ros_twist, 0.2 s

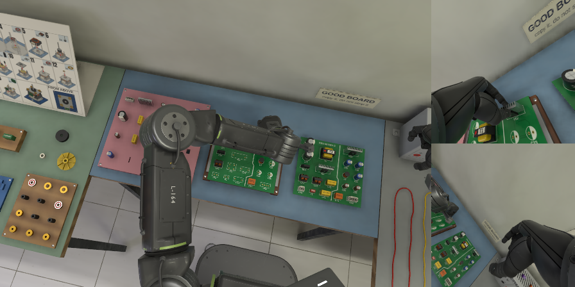R 439 -201 356, 0 0 -100, 97 26 0, 29, tips 13 10 104, 12 68 105, 6 37 63, -8 34 56, -18 32 50. L 529 62 59, -2 1 -100, -96 -29 1, 0, tips 11 -31 104, 14 -47 105, 5 -37 53, -8 -36 47, -18 -35 43. Base. Camera 152 145 1009, 31 7 -95, 22 -98 0

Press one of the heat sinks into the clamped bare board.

right_twist: {linear: {x: 0.000, y: 0.000, z: 0.000}, angular: {x: 0.00, y: 0.00, z: 0.00}}
right_gripper: {position: 0.030}
right_thumb: {thumb_x: 0.000, thumb_y: 0.000, thumb_z: 0.000}
right_index: {index_x: 0.000, index_y: 0.000, index_z: 0.000}
right_middle: {middle_x: 0.000, middle_y: 0.000, middle_z: 0.000}
right_ring: {ring_x: 0.000, ring_y: 0.000, ring_z: 0.000}
right_little: {little_x: 0.000, little_y: 0.000, little_z: 0.000}
left_twist: {linear: {x: -0.001, y: 0.001, z: -0.022}, angular: {x: 0.00, y: 0.00, z: 0.00}}
left_gripper: {position: 0.000}
left_thumb: {thumb_x: 0.000, thumb_y: 0.000, thumb_z: 0.000}
left_index: {index_x: 0.000, index_y: 0.000, index_z: 0.000}
left_middle: {middle_x: 0.000, middle_y: 0.000, middle_z: 0.000}
left_ring: {ring_x: 0.000, ring_y: 0.000, ring_z: 0.000}
left_little: {little_x: 0.000, little_y: 0.000, little_z: 0.000}
cmd_vel: {linear: {x: 0.000, y: 0.000}, angular: {z: 0.00}}
